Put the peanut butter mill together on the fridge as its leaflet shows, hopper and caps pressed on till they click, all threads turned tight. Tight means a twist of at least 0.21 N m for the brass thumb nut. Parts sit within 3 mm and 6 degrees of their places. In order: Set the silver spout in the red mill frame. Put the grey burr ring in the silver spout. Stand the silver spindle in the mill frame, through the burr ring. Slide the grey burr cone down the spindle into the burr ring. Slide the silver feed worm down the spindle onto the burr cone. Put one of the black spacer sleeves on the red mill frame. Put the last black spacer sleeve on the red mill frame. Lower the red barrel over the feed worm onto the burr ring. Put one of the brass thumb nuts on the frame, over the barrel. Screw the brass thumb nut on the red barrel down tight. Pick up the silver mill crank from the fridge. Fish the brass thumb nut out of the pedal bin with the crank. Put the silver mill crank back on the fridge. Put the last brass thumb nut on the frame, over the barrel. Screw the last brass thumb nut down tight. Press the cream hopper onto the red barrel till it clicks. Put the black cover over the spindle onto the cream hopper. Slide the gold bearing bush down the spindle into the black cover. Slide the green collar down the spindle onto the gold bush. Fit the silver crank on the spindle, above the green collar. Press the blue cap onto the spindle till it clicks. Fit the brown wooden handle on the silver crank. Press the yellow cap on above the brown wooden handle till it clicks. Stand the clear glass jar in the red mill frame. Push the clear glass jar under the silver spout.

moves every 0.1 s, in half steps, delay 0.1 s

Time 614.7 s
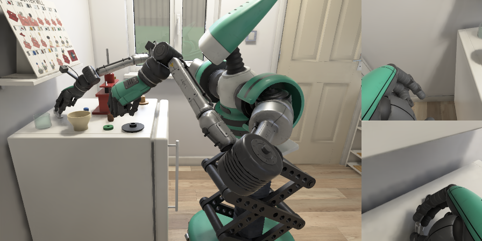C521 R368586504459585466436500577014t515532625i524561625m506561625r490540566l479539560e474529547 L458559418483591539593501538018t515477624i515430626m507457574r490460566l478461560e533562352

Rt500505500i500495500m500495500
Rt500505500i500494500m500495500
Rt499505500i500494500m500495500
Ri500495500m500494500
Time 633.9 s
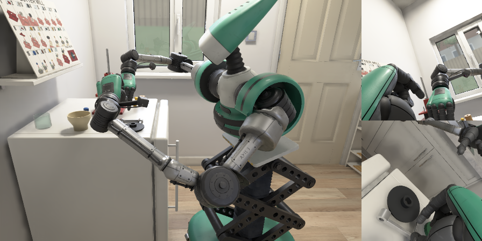C521 R447580488487599495515497401005t515532624i516562625m507543574r490540566l478539560e496540581 L452549447505542591534585459020t515478624i515428625m507457575r490460566l478461560e524590371

R490536485508496514500 L498498494490476467500
R495520491 L499496496490476467500
L501496494490478467500e528456452
L501496494491478466500
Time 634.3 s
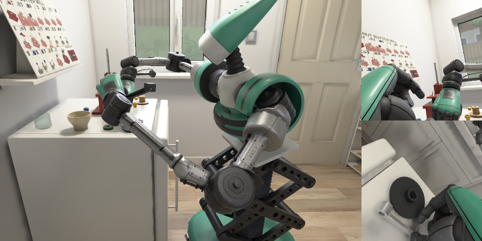C521 R446583486483598497516500401005t515533624i516562625m507543574r490540566l478539560e494540579 L451549446501547588556573460020t515478624i515428625m507457575r490460566l478461560e529584362

L501496494491478466500
L499496496491478466500
L498496494490476467500
L498496494490476467500
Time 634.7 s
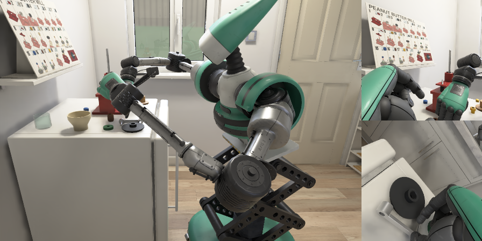C521 R446583486483598497516500401005t515533624i516562625m507543574r490540566l478539560e494540580 L451549445500553585577555466020t515478624i515428625m507457575r490460566l478461560e533573355

L499496496491478466500
L499494496491478466500
L498496494491478466500
L498496494490476467500
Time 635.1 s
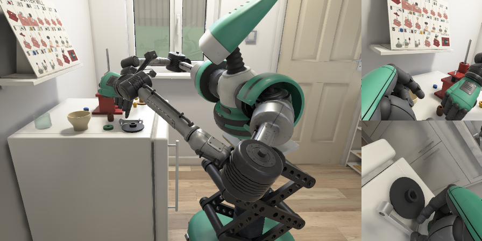C521 R446583486483598497516500401005t515533624i516562625m507543574r490540566l478539560e494540580 L450548444500558581591533476020t515478624i515428625m507457575r490460566l478461560e535562352

L498496494490478467500
L499494496490478467500
L498496497491478466500e488456504
L498496497490478467500
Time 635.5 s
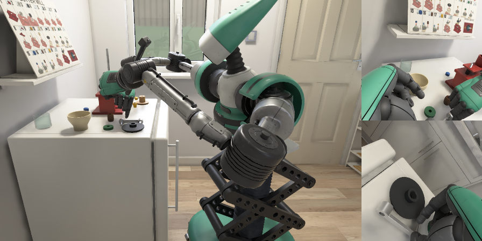C521 R446583486483598497516500401005t515533624i516562625m507543574r490540566l478539560e494540580 L450548443502563577599510489020t515478624i515428625m507457575r490460566l478461560e533554352

L498496497492482473500
hold
L500500497498496494500
L502500499
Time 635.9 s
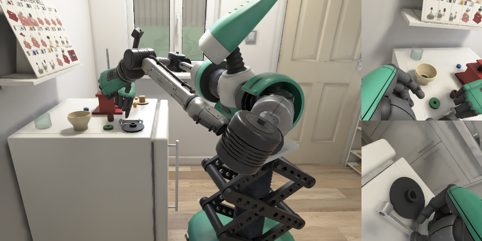C521 R446583486483598497516500401005t515533624i516562625m507543574r490540566l478539560e494540580 L450548442504566575600497498020t515478624i515428625m507457575r490460566l478461560e531550353

hold
hold
R501510502
R500524503
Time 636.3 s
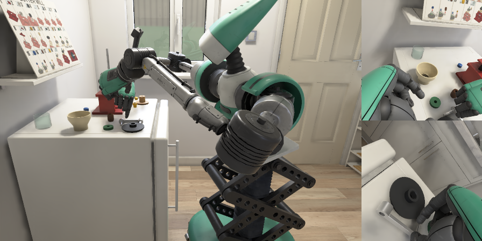C521 R446584486483598497516500401005t515533624i516562625m507543574r490540566l478539560e494540580 L450548442504566575600497498020t515478624i515428625m507457575r490460566l478461560e531550353

R500534503
R498534504
R500522503
R501510502
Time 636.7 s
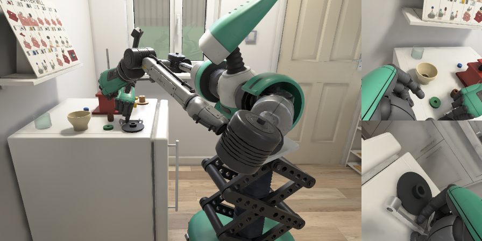C521 R445590487483598497516500401005t515533624i516562625m507543574r490540566l478539560e495541580 L450548442504566575600497498020t515478624i515428625m507457575r490460566l478461560e531550353

hold
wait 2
Rt500504500i500496500
hold
Ri500496500
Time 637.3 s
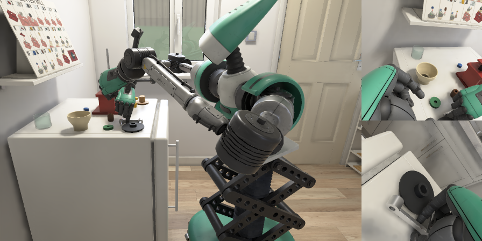C521 R446590487483598497516500401002t515534624i516560625m507543574r490540566l478539560e495542580 L450548442504566575600497498020t515478624i515428625m507457575r490460566l478461560e531550353

Rt500504500i500496500
Ri500496500
Rt500503500i501495500
Rt500501499i500498499
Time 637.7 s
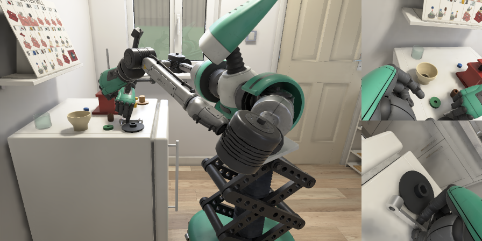C521 R446590487483598497516500401000t515538624i516557626m507543574r490540566l478539560e495542580 L450548442504566575600497498020t515478624i515428625m507457575r490460566l478461560e531550353

Rt500505498i501493497m500500499r500500499l501500499
R500500500t501511496i502489495m500500497r500500497l501500497
Rt501513496i502488496
R500492500m500500497r500500497
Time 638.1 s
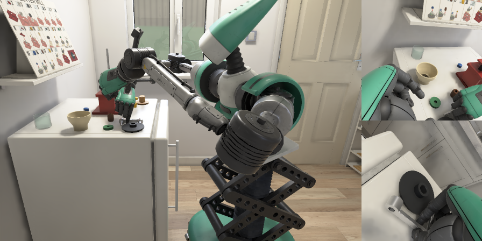C521 R446590487483598497516500401000t515538624i516555625m507543572r490540564l479539558e495542580 L450548442504566575600497498020t515478624i515428625m507457575r490460566l478461560e531550353

R501482502m500500497r500500497l501500498
R500476503t502511496m500500497l501500498
R500476503m500500497r500500497l500500498
R500476503m500500497r500500497l500500498
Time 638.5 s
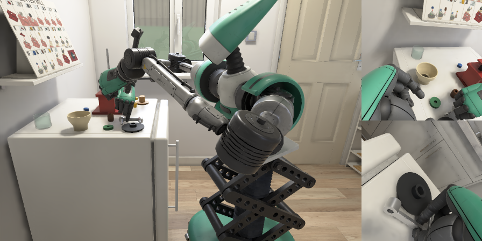C521 R445587487483598497516500401000t515539624i516555625m507544568r490540561l479539555e495541580 L450548442504566575600497498020t515478624i515428625m507457575r490460566l478461560e531550353

R500476503
R501482502m500500497r500501497l500501498
R501492502502500499500
hold
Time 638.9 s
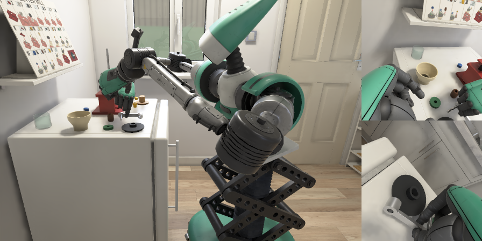C521 R445584488483598497516500401000t515539624i516555625m507544565r491540558l479540553e495540580 L450548442504566575600497498020t515478624i515428625m507457575r490460566l478461560e531550353

R500498500i502489495m500501498r499501499l500501499
hold
R502494499500502500500
R502486499499504498500i502489496r500501499l500501499
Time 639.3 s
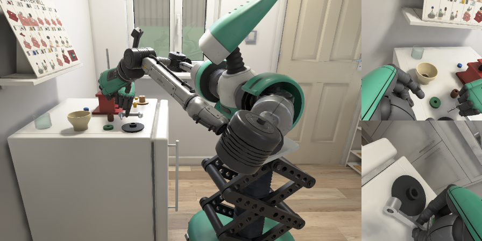C521 R445583488483599498516500401000t515539624i516555625m507545563r490541557l478541552e495540580 L450548442504566575600497498020t515478624i515428625m507457575r490460566l478461560e531550353

R500478500499508496500
R498480501500516490500
R497486502499526486500
R497490505496532482500e502506503
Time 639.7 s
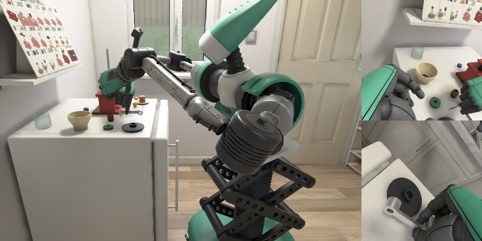C521 R445580488488599498508499400000t515540624i516555625m507545563r490542556l478542551e495538580 L450548442504566575600497498020t515478624i515428625m507457575r490460566l478461560e531550353

R497488505496534482500
R496488508495534481500
R496488508494534482500 L503500508501496502500
R496490511494534482500 L507502525504488505500
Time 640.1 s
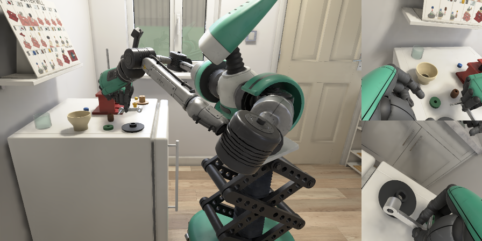C521 R445578489500600497484497401000t515540624i516555625m507545563r490542556l478542551e497539581 L450548442503566575600497498020t515478624i515428625m507457575r490460566l478461560e531550353

R496492511492534483500 L514506543508478507500
R496490511489534483500 L519508556510472510500
R496490511489534483500 L521510562512468511500
R497492512489532483500 L522508567512468511500
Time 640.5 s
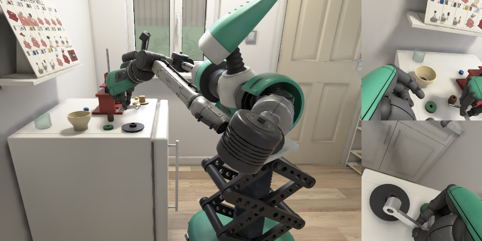C521 R444576490510599489461494408000t515540624i516555625m507545563r490542556l478542551e500541584 L452549451488562578599502513020t515478624i515428625m507457575r490460566l478461560e531549353

R497492512488532484500 L522508567513466510500
R497492512487534487500 L518510565513466510500
R497490512486534488500 L514512563513470510500e442502543
R500492513486534488500 L508514558509476508500
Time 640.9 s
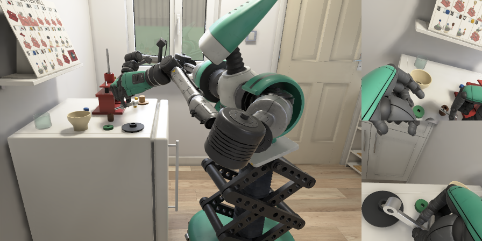C521 R444574493517596476438492422000t515540624i516555625m507545563r490542556l478542551e504544587 L455551466464553577592507538020t515478624i515428625m507457575r490460566l478461560e521550360

R498492514483534488500 L501518553507482505500
R499492511484534490500 L494524543504488505500
R499492511483534491500 L489526537502494503500
R500492510483534491500 L485526530
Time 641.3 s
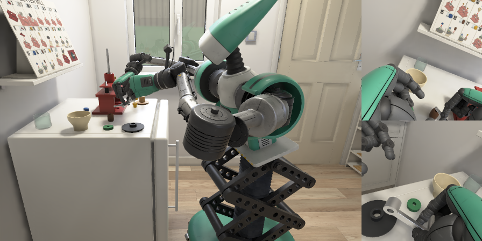C521 R444573495516591462420489441000t515540624i516555625m507545563r490542556l478542551e510548590 L454555475456549575588509546020t515478624i515428625m507457575r490460566l478461560e512552369

R500492513483532491500 L487522523
R500492510485530494500 L493514513
R501492507488524497500
R502494503492514499500
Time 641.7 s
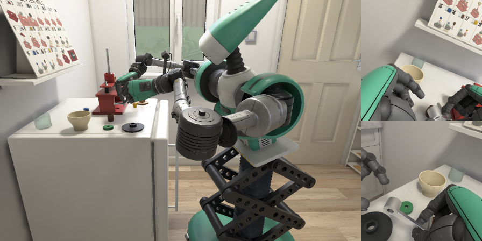C521 R443571496511585449409487460000t515540624i516555625m507545563r490542556l478542551e516552592 L452558478456549575588509546020t515478624i515428625m507457575r490460566l478461560e509554372

R501498502
R500500500500500500500
hold
hold
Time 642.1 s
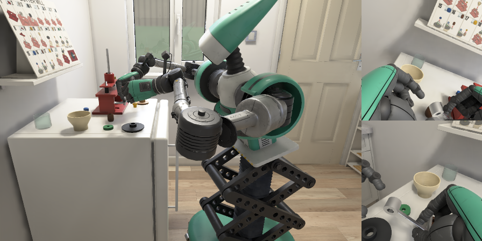C521 R443571496510585448408487462000t515540624i516555625m507545563r490542556l478542551e516553593 L452558478456549575588509546020t515478624i515428625m507457575r490460566l478461560e510554372

L495502507e495494507
L491506515
Rt503511496r500501500 L486508521
L486510521497498500500
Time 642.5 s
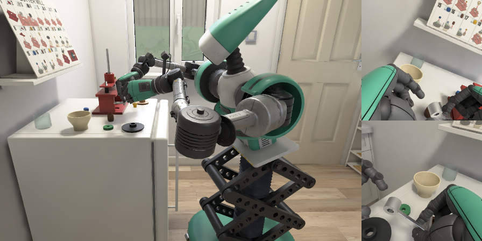C521 R443571496510585448409487462000t515540624i516555625m507545563r490542556l478542551e516553593 L451559480456549575588509546020t515478624i515428625m507457575r490460566l478461560e508553374

L486510521
L488508520
L491506515
hold
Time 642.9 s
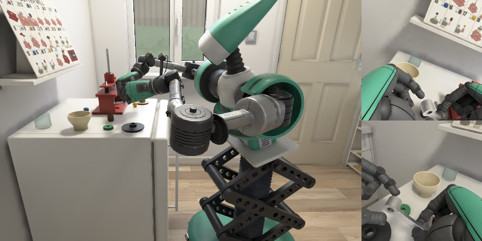C521 R443571496510585448409487462000t516540624i516555625m507545563r490543556l478542551e516553593 L448561484455550574588509547020t515478624i515428625m507457575r490460566l478461560e505554378

hold
hold
L499500498t500496500i500503500
L496500498t500495500i500504500
hold
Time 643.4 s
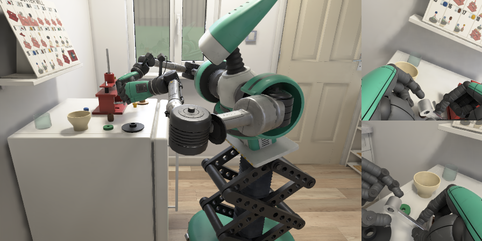C521 R443571496510585448409487462000t516540624i516555625m507545563r490543556l478542551e516553593 L448561484455550574588509547018t515476624i515430625m507457575r490460566l478461560e505554378

L499498498t500496500i500504500
Lt500496500i500504500
Lt500496500
Lt500496500i500504500
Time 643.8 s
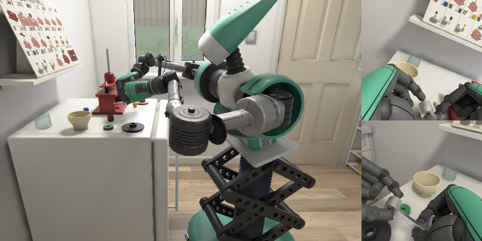C521 R443571496510585448409487462000t516540624i516555625m507545563r490543556l478542551e516553593 L447561484455550574588509547010t515471624i515434625m507457575r490460566l478461560e505554378

Lt500496500i500504500
Lt500496500
Lt500496500i500504500
Lt500496500i500504500
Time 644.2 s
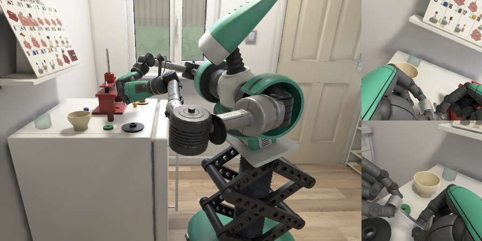C521 R443571496510585448409487462000t516540624i516555625m507545563r490543556l478542551e516553593 L447561484455550574588509547004t515467624i515438625m507457575r490460566l478461560e505554378

Lt500497499
Lt501487496i502512496m500500498r500500498l501500498
Lt502478491i504521491m500500497r500500497
Lt503476489i505523489l501500497
Lt503475489i504523490m500500497r500500497
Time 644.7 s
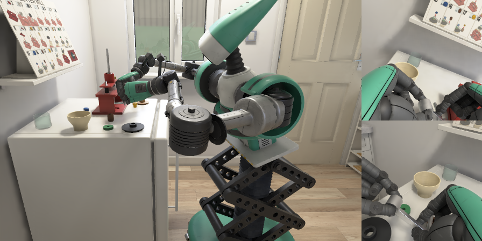C521 R443571496510585448409487462000t516540624i516555625m507545563r490543556l478542551e516553593 L448561484455550574588509547000t515464624i516441625m507457572r490460564l479461558e505554378

Lm500500497r500500497l501500498
Rt501505498i501494498 Lt502476491m500500497l500500498
Rt499500500i500499500 Lm500500497r500500497l500500498
Rt500499500i500501500
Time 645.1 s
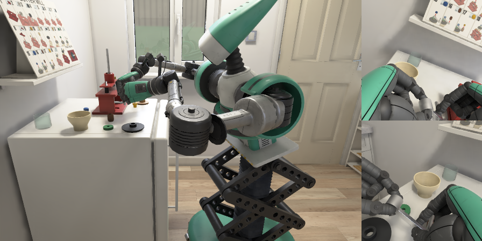C521 R443571496510585448409487462000t516539624i517556625m507545563r490543556l478542551e516553593 L448561484455550574588509547000t515463624i519441625m507457569r490460561l479461555e505554378

Rt500499500i500502500 Lt503477490m500500497r500499497l500499498
Rt500498500i500502500
Rt500497500i500502500 Lt505477490m500500497r500499498l500499498
Rt500493500i499506499m500499504r500499504l501498502
